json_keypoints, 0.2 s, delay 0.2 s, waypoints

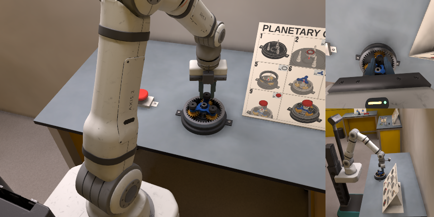R 499 -89 78, 0 0 -100, 32 -95 0, 24. Camera -187 -273 710, 64 33 -70, 39 -92 -7
{"arm": {"points": [499.1, -88.5, 198.3, 491.9, -67.9, 78.3, 505.7, -109.5, 78.4]}}

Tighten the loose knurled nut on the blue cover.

{"arm": {"points": [499.7, -88.0, 199.0, 502.9, -72.3, 78.9, 497.7, -104.6, 79.0]}}
